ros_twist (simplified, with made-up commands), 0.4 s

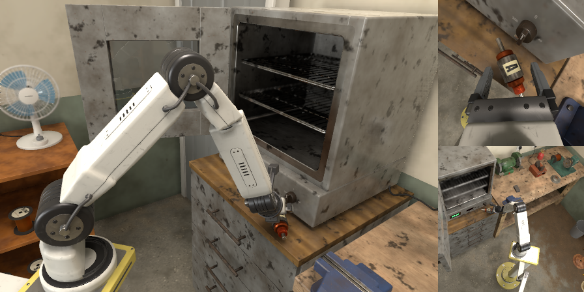R 460 -374 71, 72 -24 -66, -7 -96 27, 67. Camera -247 -339 610, 88 17 -45, 21 -98 3

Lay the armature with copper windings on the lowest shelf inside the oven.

twist: {linear: {x: -0.004, y: -0.014, z: -0.061}, angular: {x: 0.11, y: -0.27, z: 0.18}}
gripper: {position: 0.067}
